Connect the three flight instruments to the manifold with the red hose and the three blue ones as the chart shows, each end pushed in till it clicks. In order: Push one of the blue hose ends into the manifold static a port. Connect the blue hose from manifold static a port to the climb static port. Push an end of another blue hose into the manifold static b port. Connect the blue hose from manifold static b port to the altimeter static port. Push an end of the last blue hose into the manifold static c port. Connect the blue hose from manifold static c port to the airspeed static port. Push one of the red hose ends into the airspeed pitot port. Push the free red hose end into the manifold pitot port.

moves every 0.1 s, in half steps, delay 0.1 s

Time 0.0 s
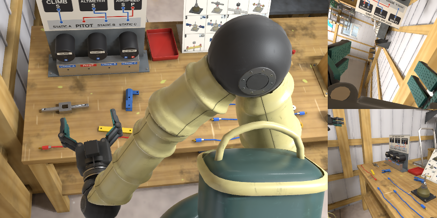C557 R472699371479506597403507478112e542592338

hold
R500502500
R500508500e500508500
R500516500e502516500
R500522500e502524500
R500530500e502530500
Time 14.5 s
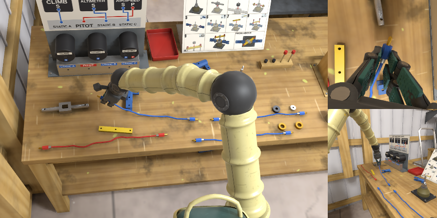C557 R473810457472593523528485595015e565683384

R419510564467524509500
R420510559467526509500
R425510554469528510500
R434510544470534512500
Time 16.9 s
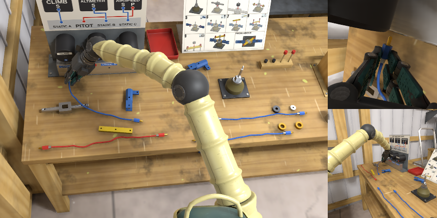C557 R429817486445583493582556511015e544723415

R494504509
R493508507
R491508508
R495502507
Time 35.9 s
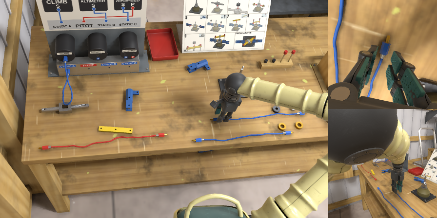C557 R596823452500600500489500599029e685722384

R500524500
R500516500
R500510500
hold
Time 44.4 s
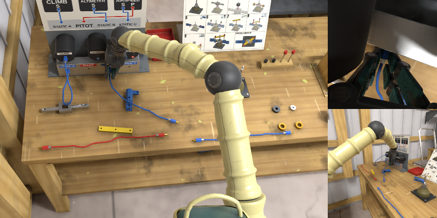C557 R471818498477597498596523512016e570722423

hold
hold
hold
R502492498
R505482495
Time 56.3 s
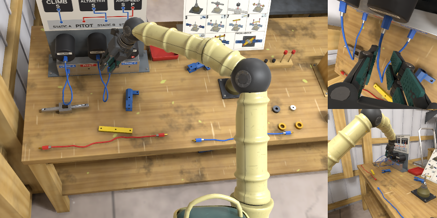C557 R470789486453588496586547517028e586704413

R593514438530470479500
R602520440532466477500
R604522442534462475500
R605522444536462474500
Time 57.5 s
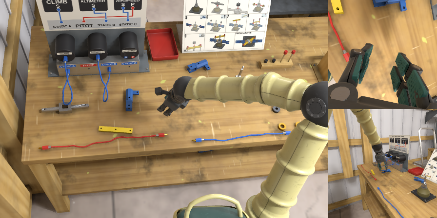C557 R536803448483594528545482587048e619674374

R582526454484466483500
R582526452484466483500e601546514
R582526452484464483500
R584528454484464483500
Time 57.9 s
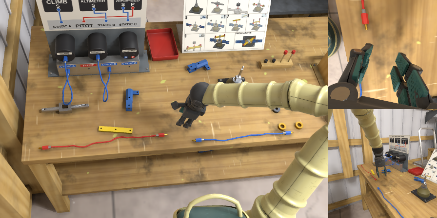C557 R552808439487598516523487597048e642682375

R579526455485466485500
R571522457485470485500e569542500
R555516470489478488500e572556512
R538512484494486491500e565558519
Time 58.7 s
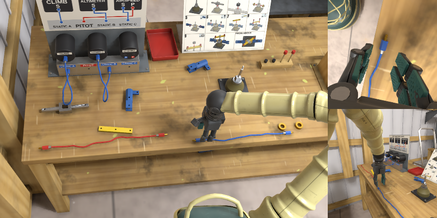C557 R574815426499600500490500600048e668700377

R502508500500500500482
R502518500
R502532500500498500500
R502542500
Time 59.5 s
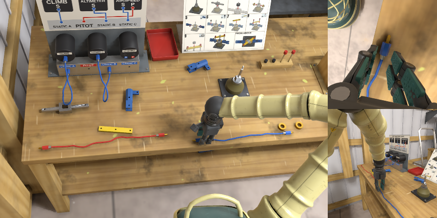C557 R575826426499600500489500599030e666702383

R498516500
R500510500
hold
R500506500500500500471
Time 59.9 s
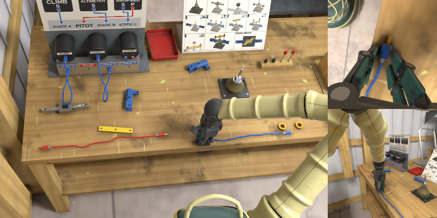C557 R575829426500600500489500599030e664702384

hold
hold
hold
hold
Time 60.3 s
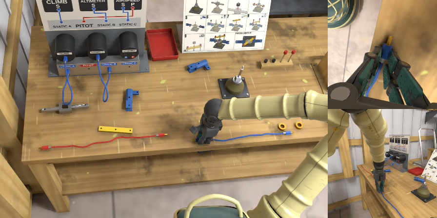C557 R575829426499600500489500599015e664702384

hold
R493496497
R485484497
R471464498
R459446500e486482493
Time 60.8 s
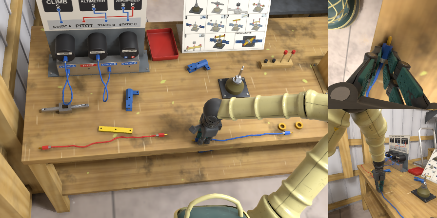C557 R574828426499600500489500599015e663701384

R448442513505502503500e479480496
R441448529509504506500e469476498
R433456551516508509500e456472503
R426462568523510514500e448472507
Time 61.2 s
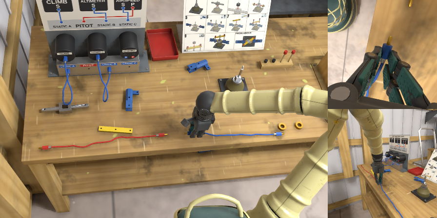C557 R563816429498600504490496599015e658696383

R424466579528512515500e438468507
R424468585528512515500e430468508
R422472586524514516500e427476513
R424478587518516517500e431486522
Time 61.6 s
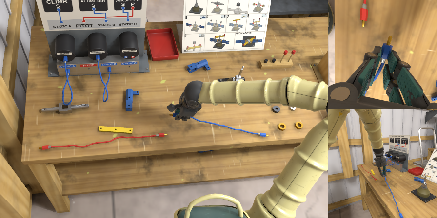C557 R547808445490597522499478598015e644690385

R428490588506522517500e443508542
R432500587492526520500
R437512589476530523500
R439520588464534524500
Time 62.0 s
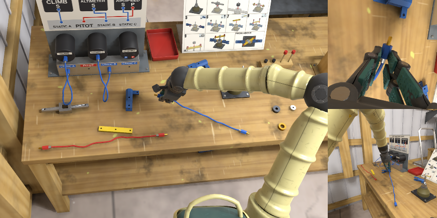C557 R531806464482595527517476595015e631691394

R442524583456538525500e487596597
R444526577456540525500e488598590
R450524565458542525500e484584571
R454520552460544525500e480566553
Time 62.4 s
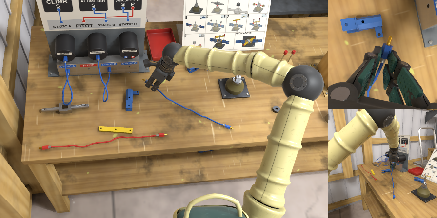C557 R517810481470595505544509589015e626710414

R458516533463548520500e485548536
R463514520467552517500e489532525
R468512511468554515500e493520514
R469510508468554515500
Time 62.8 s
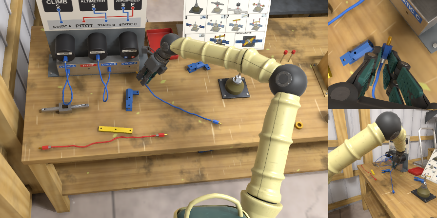C557 R508814489456589492568539562015e622720423

R471512506470552512500
R472510504472548512500
R478506502479536508500
R488504500487524505500
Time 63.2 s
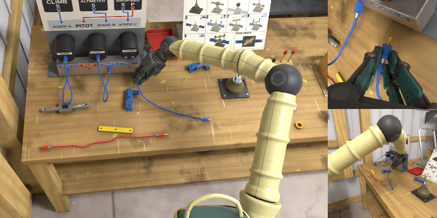C557 R501817491444582492580556522015e619722424

R494502501495512503500
hold
hold
hold
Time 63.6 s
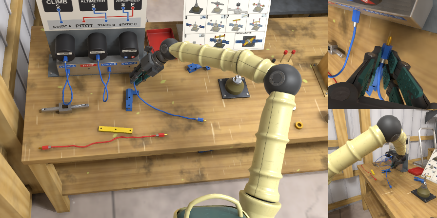C557 R500818492441580494580559510015e619722425

hold
hold
R495500505
R492500512
R489500517
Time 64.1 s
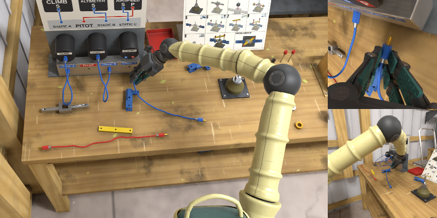C557 R499817492441580494580559510015e619723425

R487502517
R489502515
R492500510
R494500509
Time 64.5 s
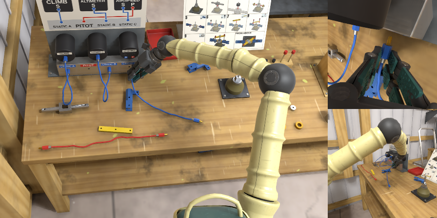C557 R497818496441580493580559510015e615724426

R493504507
R491506506
R491506506
R495502507
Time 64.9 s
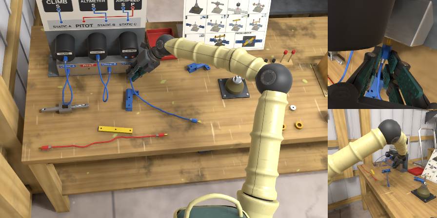C557 R495819498441580493580559510015e613725427

R500498508
hold
hold
hold
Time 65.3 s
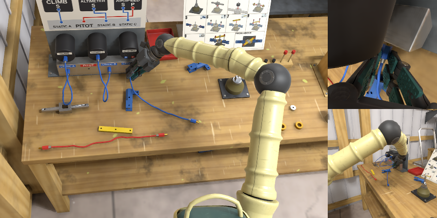C557 R495819499441580493580559510015e613726428

hold
R499498506
R499498513
R498500519
R498500519
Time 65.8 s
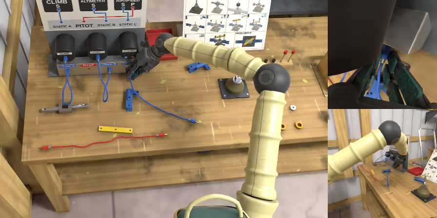C557 R495819500441581493580559510015e612727428

R497500517
hold
hold
R498500502
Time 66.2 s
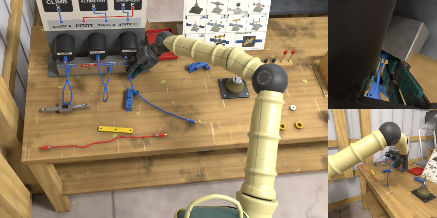C557 R495819501441581493580559511015e611728429

R500500498
R501498494
R500498492
hold
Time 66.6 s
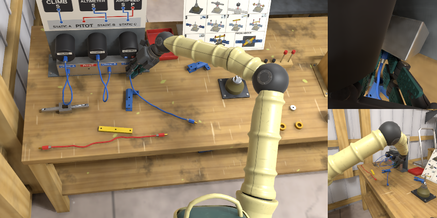C557 R495819501441580493580559511015e611727429

hold
R499498496
R500500498498500500514
R500500498498500500512
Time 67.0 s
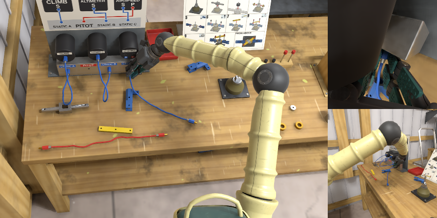C557 R495819501441580494580559510015e611727428

hold
hold
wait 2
R504494499
R509486496
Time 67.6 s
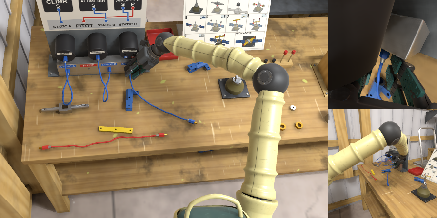C557 R495819501441580493580560510028e611727429

R522470487e528484488
R534456479e543474479
R545442468e553462469
R551438459e557456460
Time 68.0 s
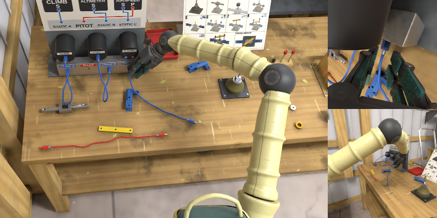C557 R500813499441580493580560510028e617724426

R553440452499510496500e557444448
R557450451499522494520e555436438
R555466450500536492500e542424428
R555480450500548490500e515406413
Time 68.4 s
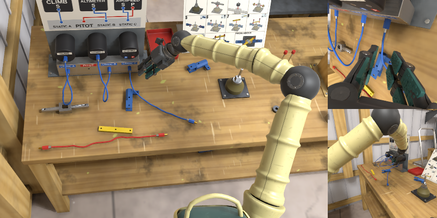C557 R511801489441581498581559503034e630712415

R552492453498554488500
R546500458498558488500
R545506460500560488500
R545508462497560486500
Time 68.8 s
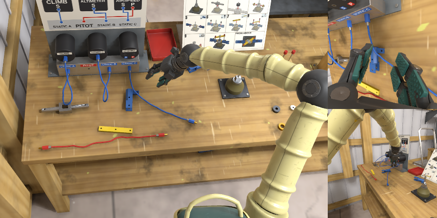C557 R523799480450585519579553471048e627691396

R545510462495560487500
R546512464495560487500
R549514459491564487500
R552516455483570487500
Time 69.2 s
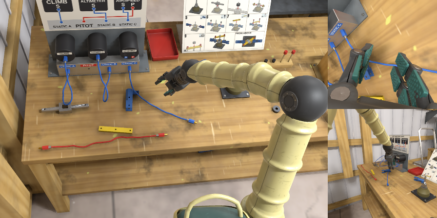C557 R532800472466588534565548441048e602673374

R557520449475576489500
R560526445466582493500e380498451
R563530440460584496500e408508478
R562532442457584499500
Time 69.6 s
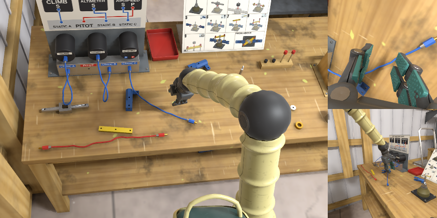C557 R545805461493595530520531407048e574668359

R553528448459576500500
R537522462469556500500
R523512475480534500500
R510506488490516500500
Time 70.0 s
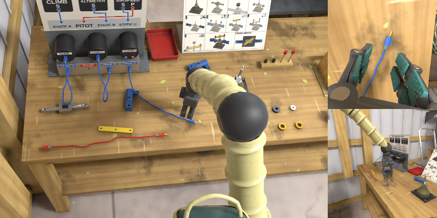C557 R557810450501600505468505405048e564670360

hold
R498502498498500498500
R498500498
hold
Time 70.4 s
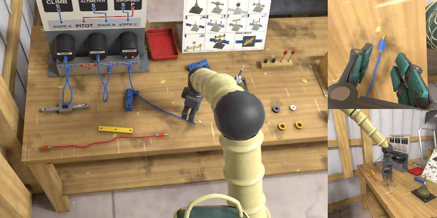C557 R558811449501600500461500408048e562671361

R500500500500500500482
R500508500500498500500
R498516502
R496530503500494500500
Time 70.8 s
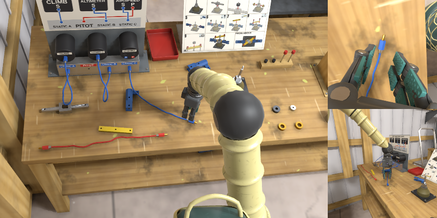C557 R558811449501600500461500408038e562671362

R497542505500492500500
R497548505500492500500
R497544505500494502500
R498536500e510512529
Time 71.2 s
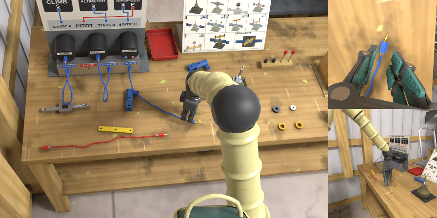C557 R558819449501600499466500406030e562674368

R500528500e504510522
R498524500e499510516
R498520500e499508515
R500514500e500504510
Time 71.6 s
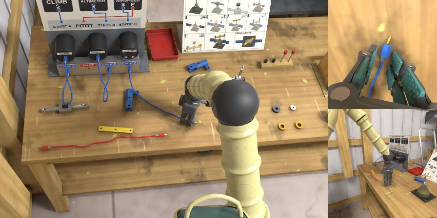C557 R557827450501600499467500405030e562677374

R500508498e499504506
R500510498500500498471e499504504
Re499504506
hold
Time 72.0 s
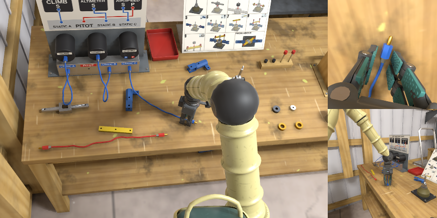C557 R557828450501600501467501405029e563677374

hold
hold
hold
R498496498
R496482499498498498500
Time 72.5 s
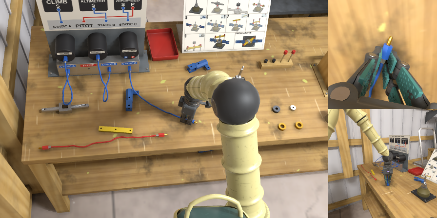C557 R557828450501600501467501405014e563677374

R487456507502492500500
R478432513506484501500
R461424520514468499500
R443426530522448498500
